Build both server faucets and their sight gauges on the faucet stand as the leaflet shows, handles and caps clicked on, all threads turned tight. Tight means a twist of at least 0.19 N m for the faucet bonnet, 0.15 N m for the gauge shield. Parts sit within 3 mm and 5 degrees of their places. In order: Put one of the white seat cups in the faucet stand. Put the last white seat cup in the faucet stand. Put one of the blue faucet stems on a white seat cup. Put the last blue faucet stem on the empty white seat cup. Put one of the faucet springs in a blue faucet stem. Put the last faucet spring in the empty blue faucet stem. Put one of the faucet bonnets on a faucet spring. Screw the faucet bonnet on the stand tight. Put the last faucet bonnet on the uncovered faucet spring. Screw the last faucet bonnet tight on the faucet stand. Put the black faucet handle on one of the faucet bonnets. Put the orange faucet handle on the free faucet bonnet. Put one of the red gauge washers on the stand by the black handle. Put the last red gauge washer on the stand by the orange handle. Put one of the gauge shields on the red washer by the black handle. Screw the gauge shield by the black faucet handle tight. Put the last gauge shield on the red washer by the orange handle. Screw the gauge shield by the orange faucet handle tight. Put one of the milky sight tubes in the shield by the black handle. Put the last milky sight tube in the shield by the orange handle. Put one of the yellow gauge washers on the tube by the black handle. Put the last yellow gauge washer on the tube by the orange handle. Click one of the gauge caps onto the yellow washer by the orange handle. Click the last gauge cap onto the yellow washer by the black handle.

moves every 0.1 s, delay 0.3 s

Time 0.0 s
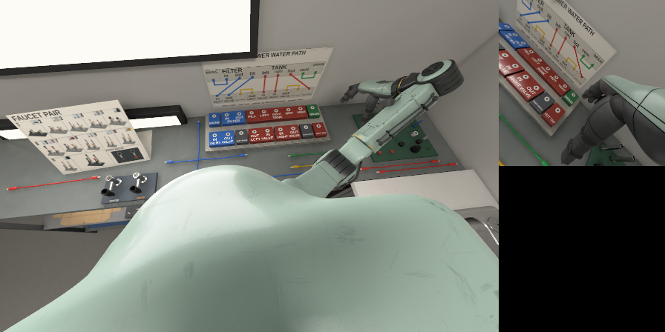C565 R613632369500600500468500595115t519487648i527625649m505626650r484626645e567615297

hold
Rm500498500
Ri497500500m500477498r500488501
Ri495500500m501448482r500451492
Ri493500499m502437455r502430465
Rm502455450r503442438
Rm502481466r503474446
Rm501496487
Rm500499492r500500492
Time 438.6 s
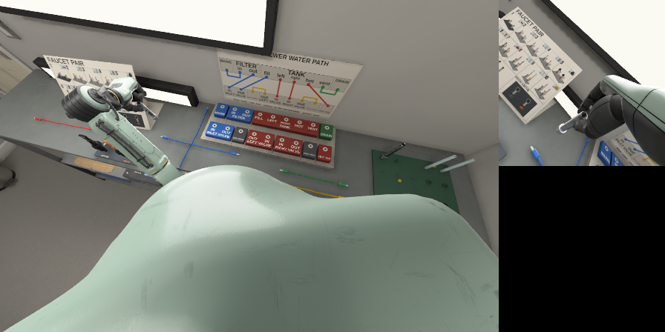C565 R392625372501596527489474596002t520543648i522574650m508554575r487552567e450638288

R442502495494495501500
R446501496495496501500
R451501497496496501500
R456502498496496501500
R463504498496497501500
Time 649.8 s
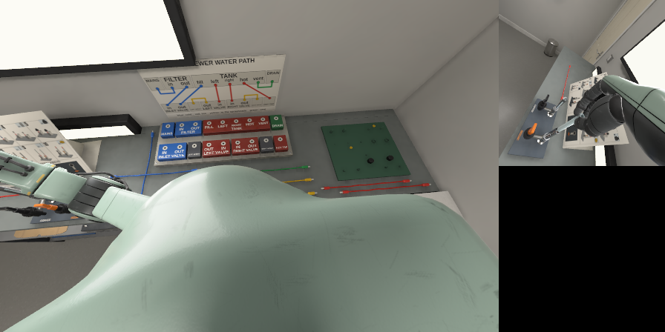C565 R319602294498600503402498517001t519546648i530566650m508566650r486552567e411603273

R501504499
R500506500
R500506501
R500506501
R500505500
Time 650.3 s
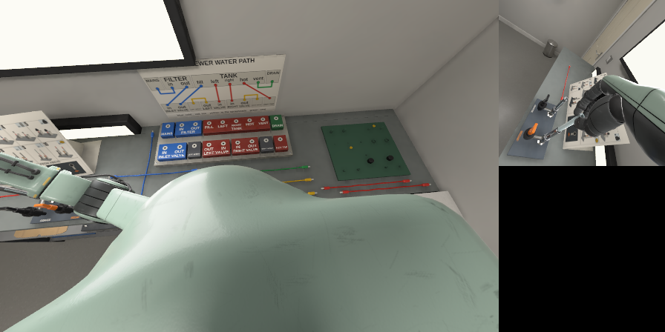C565 R320604294496600504402496517001t519546648i530566650m508566650r486552567e412606272

R500505499
R500504499
hold
hold
hold
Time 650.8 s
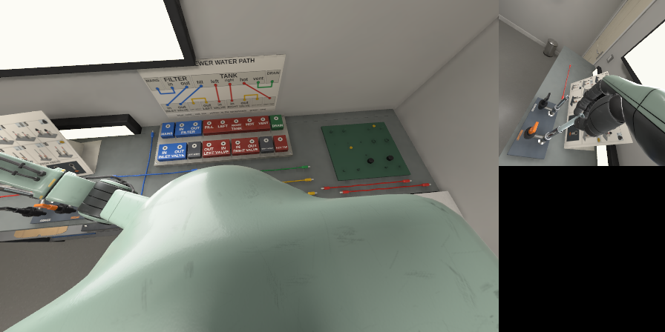C565 R319607294497600504402496517001t519546648i530566650m508566650r486552567e413608272

R501508500
R501516500
R500522500
R500523501
R500525500
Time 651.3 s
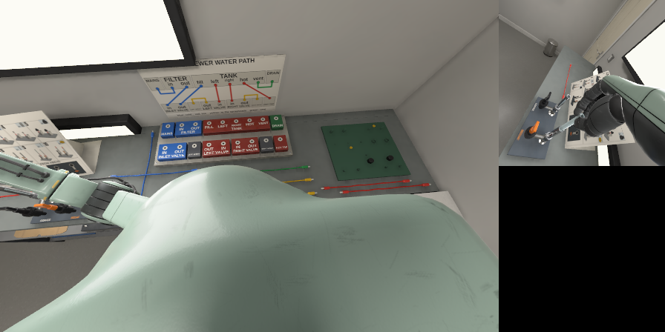C565 R320610294497600504402496517001t519546648i530566650m508566650r486552567e414609272

R500523500
R501521500
R500518500
R500516500
R500513500
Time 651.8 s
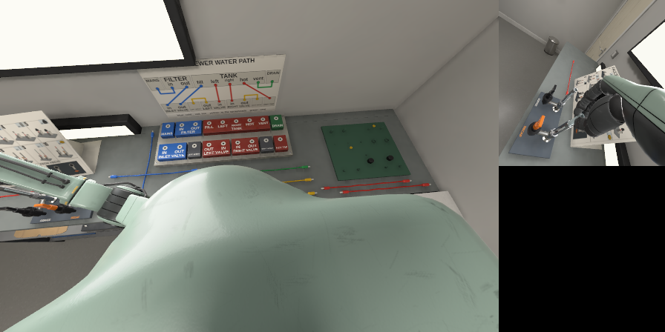C565 R319623294497600504402496517001t519546648i530566650m508566650r486552567e418616271

R501511500
R501508500
R500503500
R500501500
hold
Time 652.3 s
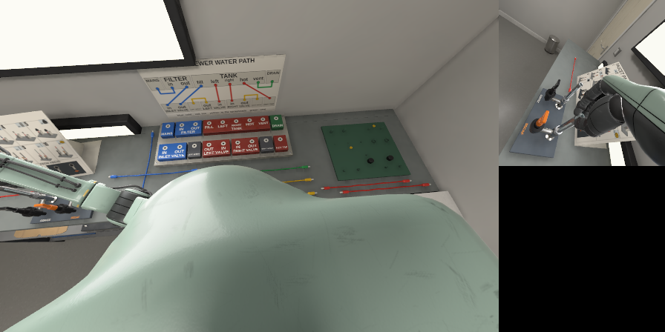C565 R320630294497600504402496517001t519546648i530566649m508566650r486552567e421620270

hold
Rt500505499i500498500m500497499
Rt500501500i500501500m500500501
Rt500499500m500501500
hold
Rt499499500i500501500m500502500
R500501500
Rt500497500i500504500m500505501
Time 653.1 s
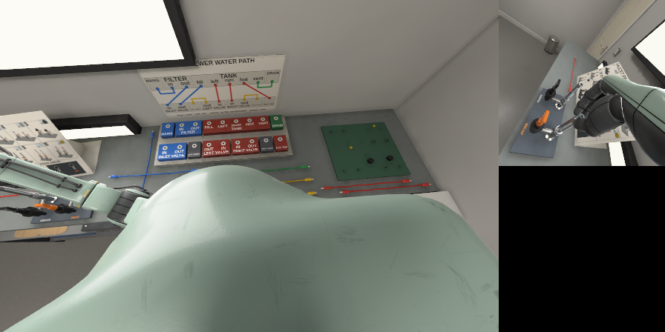C565 R319631294496600504402496517003t519544649i531567650m508566650r486552567e421621270

Rm500505501
Rt500499500m500505501
Ri500499500m500505501
R499497500i500499500
R500492500
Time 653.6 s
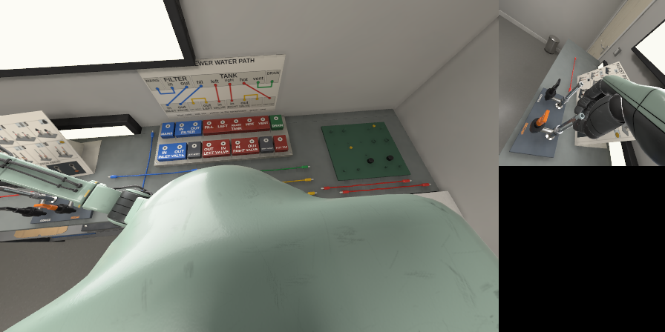C565 R320631294497600504402496517009t519541649i531571650m508568649r486552567e421621270

R500487500r500498505
R500485500t500499500i500501500m500499500r500497507
R500489500r500497508
Rm501499500r500499507
R500499500r500500505
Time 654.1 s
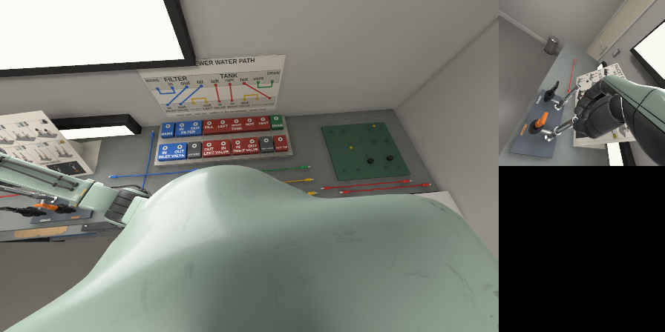C565 R319627294496600504402496517011t519541649i531571650m508573650r487550570e421619270

hold
Rr500500502
Rt500498500i500503501r500500501
Rt500487502i499516503m499492493
Rt500469503i497534504m498480471
Rt500456499i493543499m499482454
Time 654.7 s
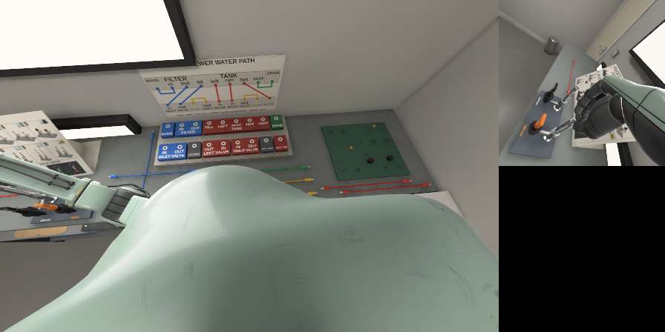C565 R320625294497600504402496517012t519541649i531571650m509572650r487548579e420618270

Rt501461496i494535495m500492454
Rt501476496i493519495m501500474
Ri495510497m501500490
Rm501501495
hold
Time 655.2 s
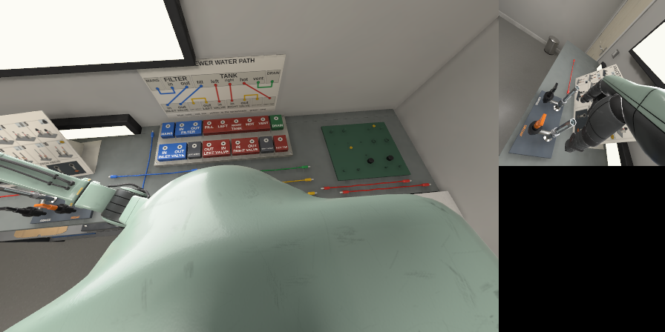C565 R320625294497600504402496517066t519497650i525615652m507551602r487548580e420618270

R506500503500501500500t500503501i500498501
R516500508500504500500t500506501i500495501
R528503515500507500500t500509501i500492501
R539507520499509500500t500510500i500490500
R548511525499511499500t499510500i499490500
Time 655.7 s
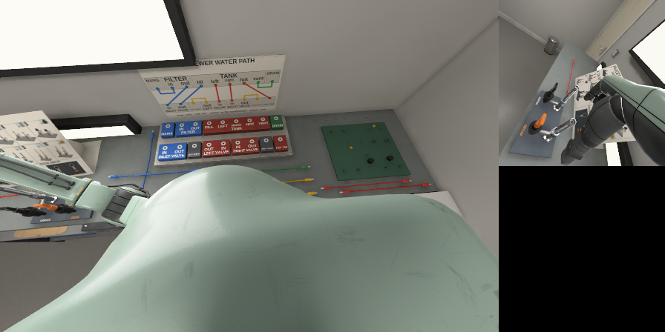C565 R320625294497600504402496518081t520488648i520623649m508553590r487548580e420618270

R555514528500513499500t499511500i499490500
R560516531500514499500t500510500i500490498
R562516532499515499500t500510496i500490492
R563515532499515499500t501510489i501490487
R563515532500515498500t502510484i502491484
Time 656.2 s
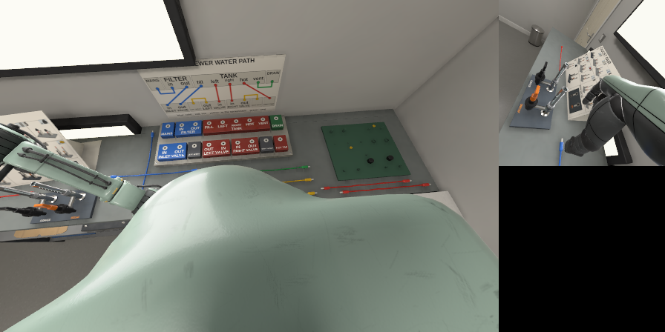C565 R343629305496600504407495536057t519503649i519607650m508553589r487548580e433632273

R563515532500515498500i502491488
R563515531500515498500t501506490i502491494
R564514530500515498500t501507495i501491499
R565513529500515499500t501510497i501495500
R565512528499515499500t501509499i501495500
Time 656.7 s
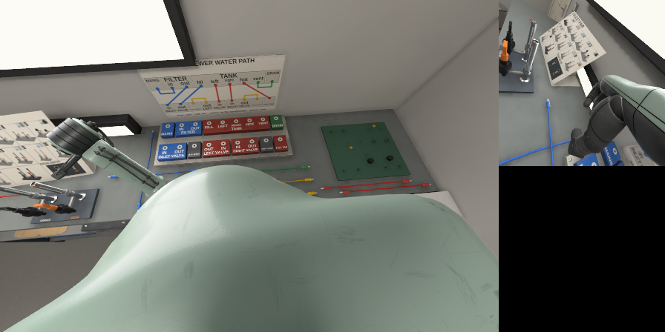C565 R377637322497600504421496561032t521520634i522589632m508553589r487548580e454646275

R566511528499515499500i500496500
R566509527500517499500t500501500
R567508525500518498500t499500500i500498500
R568507523500519498500t499502500
R568506523500520499500t500501500
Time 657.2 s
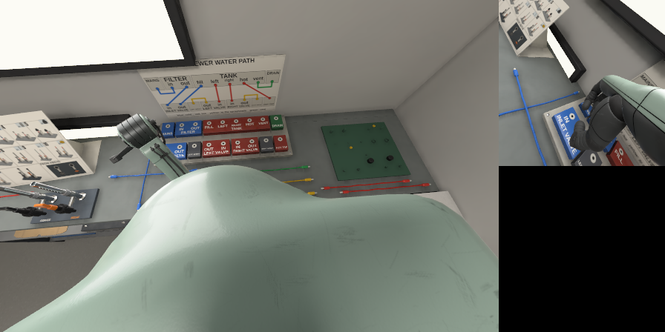C565 R413644338498600503440497580015t523532629i523579631m508553589r487548580e473654274

R568505522500521499500t500502499i500497499m500500499r500500499
R569504521500521499500t500501500i500500499m500499500r500500501
R569503519500521499500i500499500r500500501
R570502518500521499500t500501500i500501500m500500501
R570501517500520499500t500501500
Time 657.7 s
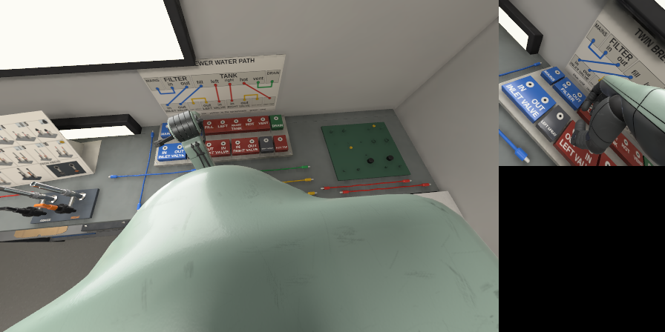C565 R450648350500600503473497596012t522534628i523577631m508553589r486548579e487657271

R571501516499521499500i500501500r500500499
R571502515499521499500
R570503513500521498500
R571504510500522498500
R572505508500522499500
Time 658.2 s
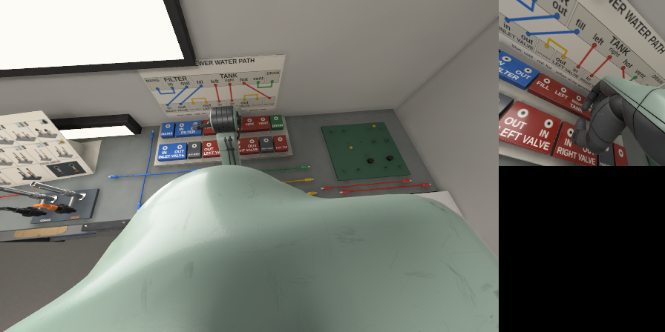C565 R488649359500600501512499599010t522535629i524577630m508552590r486548580e496658272

R572507507500521499500
R571508505500519499500
R572509503500518499500
R572510501500518499500
R572511498500517499500
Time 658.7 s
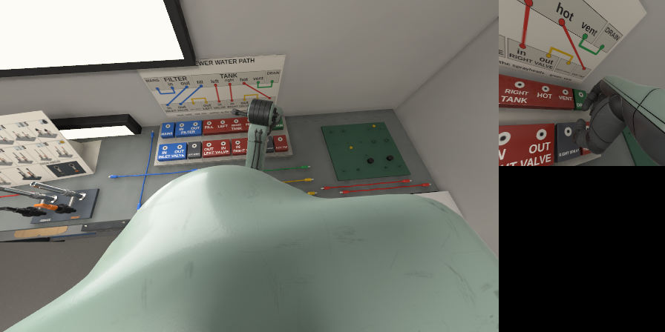C565 R527651363500600500549500587010t522535629i524577630m508552590r486548579e505656276

R571513496500517498500
R571514494501517498500
R570515492501517499500
R570515491500517499500
R569516490500516499500
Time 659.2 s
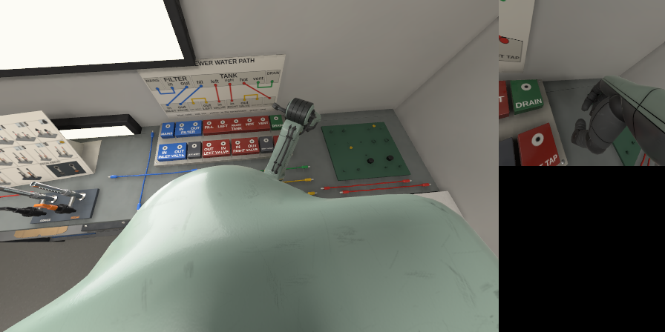C565 R566657363500600500575500567010t522535629i524577630m508552590r487548579e516654280

R566515490500516499500
R561514491500515499500
R555513492500513498500
R549511493501512498500
R542510494501511499500
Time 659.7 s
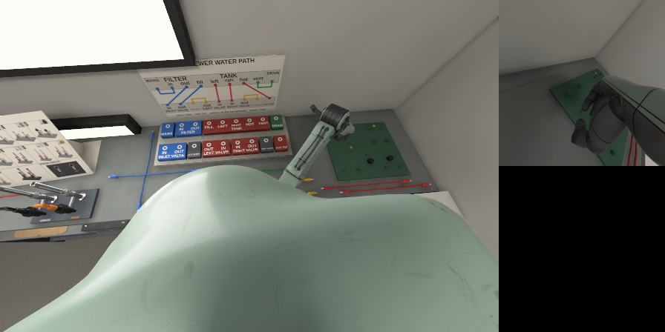C565 R603666357499600500591501541010t522535629i524577630m508552590r487548579e530649282

R535511494500509499500
R525513496500506499500
R512516499
R504513500
hold
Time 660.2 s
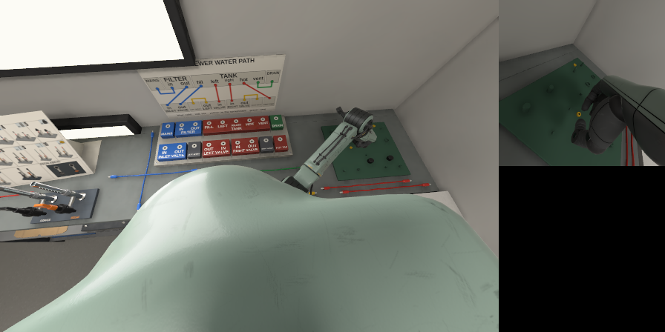C565 R628672353499600500598501520010t522535629i524577630m508552590r487548579e541643286

R500501500
hold
hold
R503502501
R505504501
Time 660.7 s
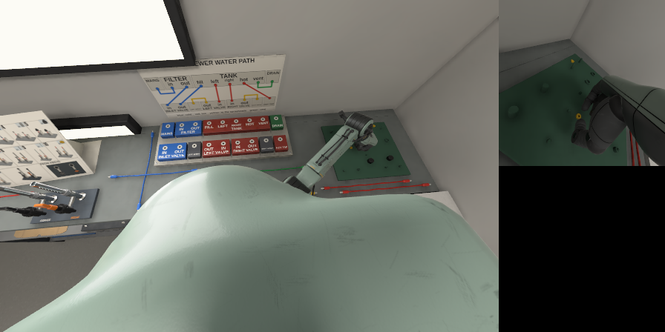C565 R631677353500600500598500518010t522535629i524577630m508552590r487548579e542643286

R505506501
R504507501499500499500
R502507500
R500505500
hold
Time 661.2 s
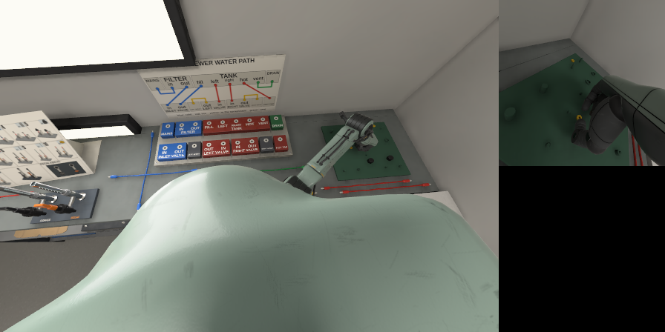C565 R633679353500600500598500518010t522535629i524577630m508552590r486548579e543642286

hold
hold
hold
hold
hold
R500501500
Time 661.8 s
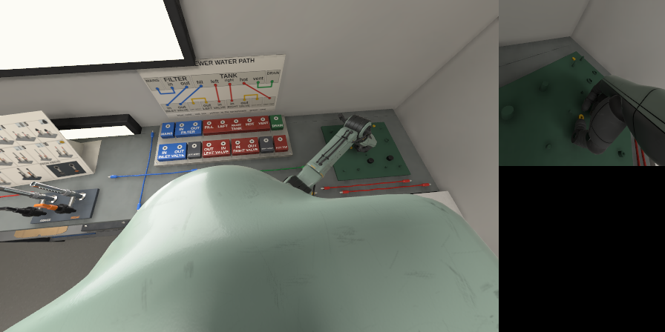C565 R633681353500600499598500518010t522535629i524577630m508552590r487548579e543642286

Rt500503500i500497500
R500500500t500505500i500495500
hold
Ri501495500
Ri501495500
Rt500501500i501495500
Rt500503500i500495500
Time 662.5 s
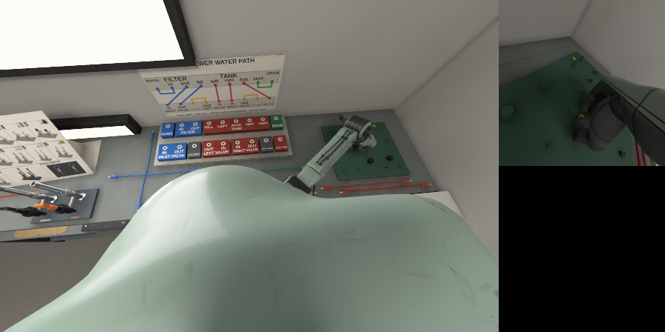C565 R633682353500600499598500518004t522539629i524573630m508552590r486548579e543642286

Rt500504500i500495500
Rt500500499i500499500
Rt500502498i500498498m500500498r500500499
Rm500499496r500500496
Rt501504499i501496498
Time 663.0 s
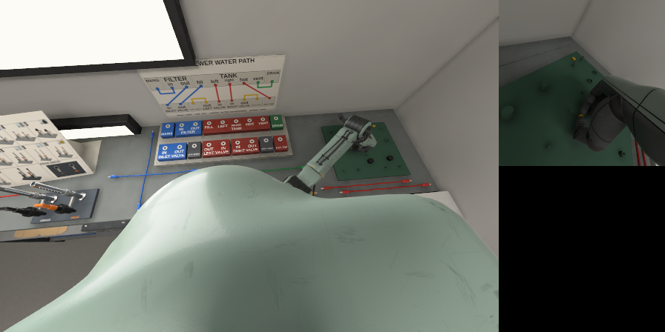C565 R633682353500600499598500518000t522541629i524567631m508552590r487548579e543642286

Rm500500496r500500496
Rm500500496r500500497
Rm500500496r500501497
R500499500
R500498500t500504498m500501498r500501498
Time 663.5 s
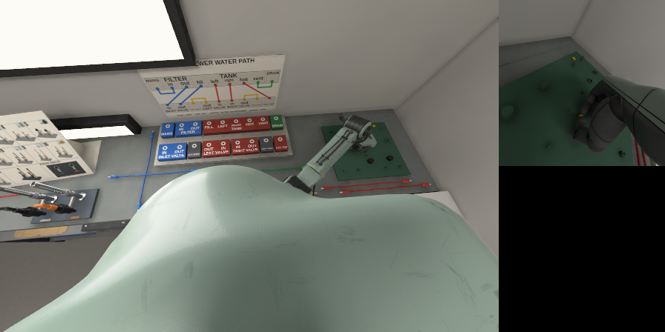C565 R633682353500600499598500518000t522541629i525567631m508552586r487548575e543642286

R500496500
R499494500
R499486500501500499500
R499474500501500497500
R497461500501500495500
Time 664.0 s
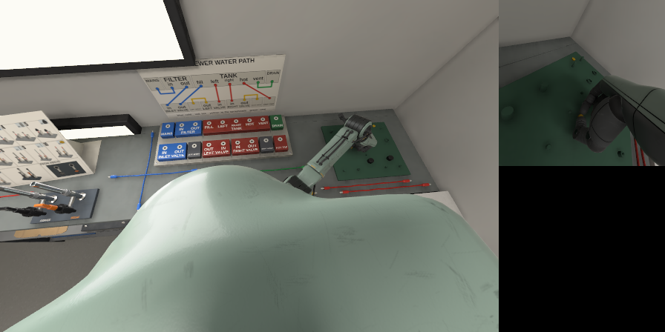C565 R633681353500600499598500518000t522541629i525567631m508553581r486550571e543642286

R493450501501500493500
R486444502501500492500
R478442503501500492500
R469445504501500492500
R459452506501500492500
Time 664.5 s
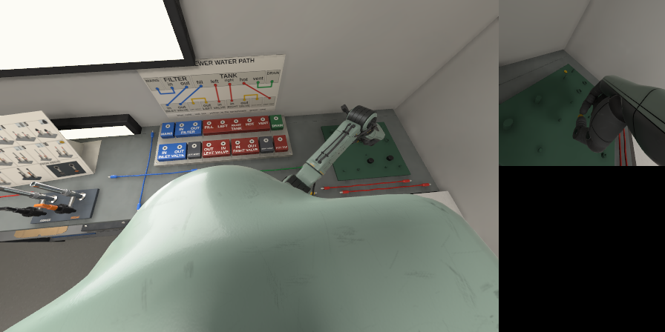C565 R632664353508600501598492518000t522541629i525567631m508553581r486550571e542642287

R450461508501495494500
R446470508501486497500
R443480508500480499500
R440487508499479500500
R437493509499480501500
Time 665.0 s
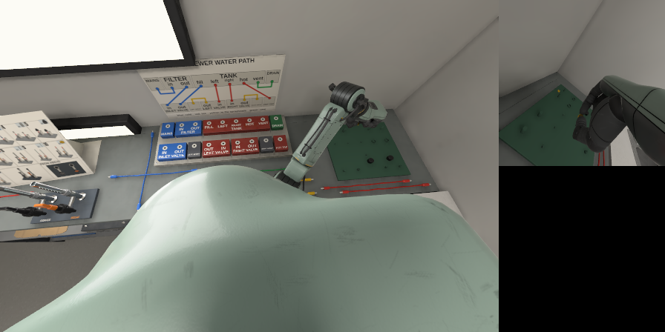C565 R614636356523597505595476521000t522541629i525567631m508553581r486550571e534644291

R435497510499482501500
R435500510500485501500
R435501510500485501500
R436501510500485501500
R436501510499486502500
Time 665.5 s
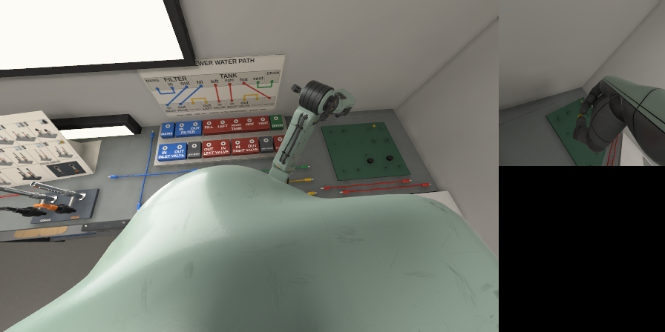C565 R581629362522597513581475553000t522541629i525567631m508553581r486550571e522649288

R435501509499486502500
R435501508500485501500
R435501507500485501500
R435500505500485501500
R435500503500485501500
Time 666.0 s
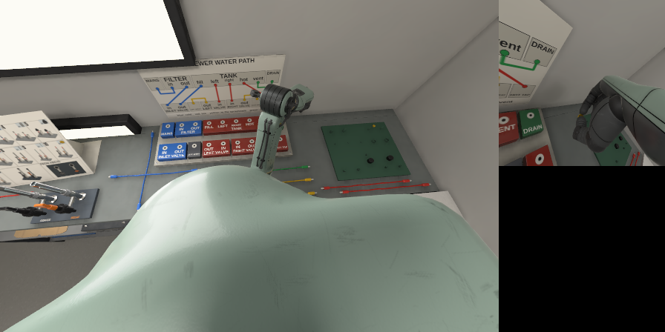C565 R545629367517597518565475572000t522541629i525567631m508553581r486550571e509652286

R435501501499486501500
R434501499499486501500
R434501497500485501500
R435501495500485501500
R435500494500486501500
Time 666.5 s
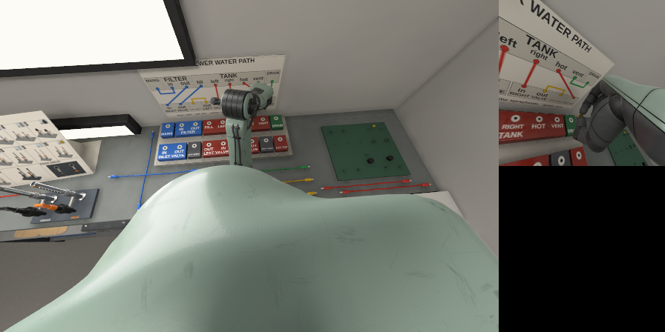C565 R510629370512597522543475587000t522541629i525567631m508553581r486550571e497654284

R449500495500489501500
R475501497
hold
hold
R501500501499499501500
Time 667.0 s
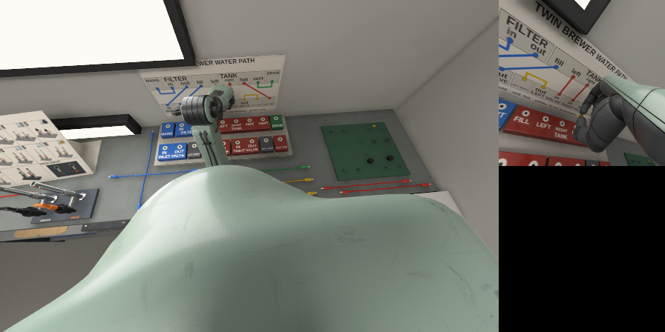C565 R477629368507597524521475595000t522541629i525567631m508553581r486550571e487654281

hold
hold
R473500495500494500500
R446500490500489500500
R435500487499487499500
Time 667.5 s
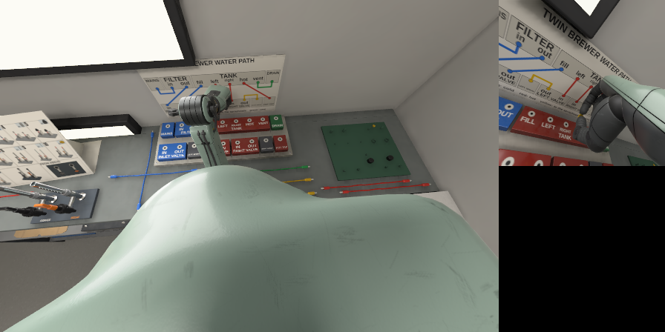C565 R475629367505597523519476595000t522541629i525567631m508553581r486550571e486654282

R435500486498487499500
R437500485497487499500
R439500483497486499500
R439499481497486499500
R438499480497487500500
